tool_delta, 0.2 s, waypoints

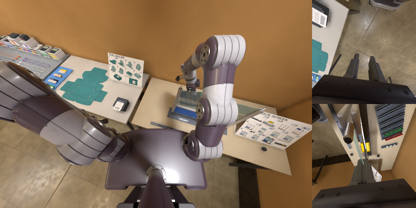R 264 601 407, 41 90 -13, 31 0 95, 5. L -383 645 166, -22 98 3, 1 4 -100, 28. Base. Head 0 62. Camera 1774, 0 88 47, 100 0 0

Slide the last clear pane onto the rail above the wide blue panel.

R501500503500500500523 L500500500500500500500 B500500500 E501500
